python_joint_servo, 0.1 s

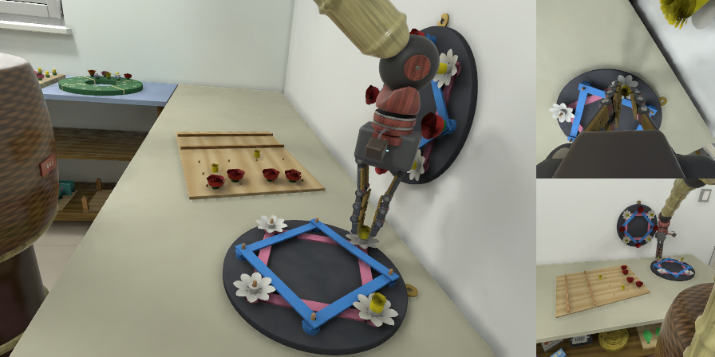R joints 13 63 17 46 0 53 -65, 802 -179 847, 0 0 -100, 78 -62 0, 17. Torso joints 313. Base. Camera 513 -656 1161, 18 89 -42, 98 -15 10
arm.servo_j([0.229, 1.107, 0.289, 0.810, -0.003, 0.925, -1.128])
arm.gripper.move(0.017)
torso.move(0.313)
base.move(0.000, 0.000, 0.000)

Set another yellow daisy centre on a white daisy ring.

arm.servo_j([0.229, 1.111, 0.288, 0.807, -0.003, 0.928, -1.129])
arm.gripper.move(0.027)
